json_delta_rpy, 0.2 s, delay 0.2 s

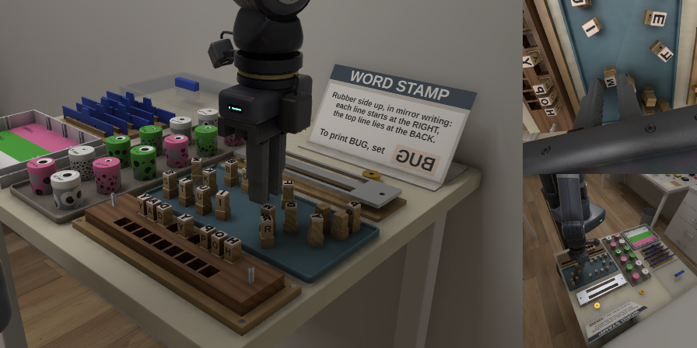R 363 -277 62, 0 1 -100, 97 -26 -1, 18. Base. Camera -165 -457 333, 86 30 -41, 34 -94 1

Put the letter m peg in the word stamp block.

{"arm": {"position": {"x": -0.4, "y": -0.3, "z": -14.0}}}
